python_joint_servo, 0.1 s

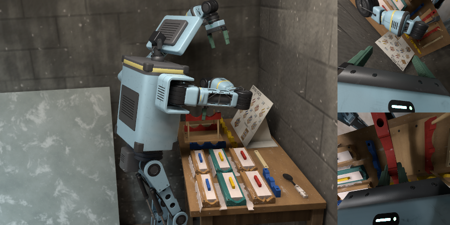R joints 90 20 -86 117 87 -91 122, 305 -17 158, -13 6 -99, 43 90 0, 20. L joints 142 -1 -74 61 118 -103 83, 383 -82 589, 14 -25 -96, -13 96 -26, 110. Torso joints 501. Base. Camera -777 -1731 877, 42 85 -32, 89 -46 -5
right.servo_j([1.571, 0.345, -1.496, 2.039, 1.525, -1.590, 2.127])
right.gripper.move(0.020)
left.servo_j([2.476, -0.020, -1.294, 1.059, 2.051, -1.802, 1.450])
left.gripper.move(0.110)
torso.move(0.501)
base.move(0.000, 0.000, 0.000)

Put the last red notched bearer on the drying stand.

right.servo_j([1.562, 0.345, -1.504, 2.036, 1.513, -1.584, 2.124])
right.gripper.move(0.000)
